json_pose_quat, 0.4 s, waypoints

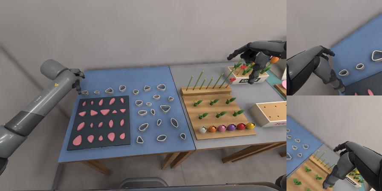R 481 -374 311, 11 6 -99, 98 15 12, 71, tips 17 -13 122, 29 105 124, 6 44 75, -13 40 67. L 629 340 88, 1 0 -100, -98 -18 -1, 71, tips 17 13 122, 29 -105 124, 6 -44 75, -13 -41 67. Base. Head -2 52. Camera 125 -2 617, 61 -2 -79, -3 -100 0
{"right": {"position": [0.481, -0.374, 0.311], "rotation": [0.020, 0.650, 0.758, 0.059], "gripper": 0.071, "thumb": [0.017, -0.013, 0.122], "index": [0.029, 0.105, 0.124], "middle": [0.006, 0.044, 0.075], "ring": [-0.013, 0.040, 0.067]}, "left": {"position": [0.629, 0.340, 0.088], "rotation": [0.003, -0.767, 0.641, -0.003], "gripper": 0.071, "thumb": [0.017, 0.013, 0.122], "index": [0.029, -0.105, 0.124], "middle": [0.006, -0.044, 0.075], "ring": [-0.013, -0.041, 0.067]}, "base": [0.000, 0.000, 0.000], "head": [-0.030, 0.909]}

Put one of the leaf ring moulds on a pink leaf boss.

{"right": {"position": [0.575, -0.248, 0.293], "rotation": [0.095, 0.547, 0.792, 0.252], "index": [0.029, 0.105, 0.123]}, "left": {"index": [0.029, -0.105, 0.123]}, "head": [-0.033, 0.908]}
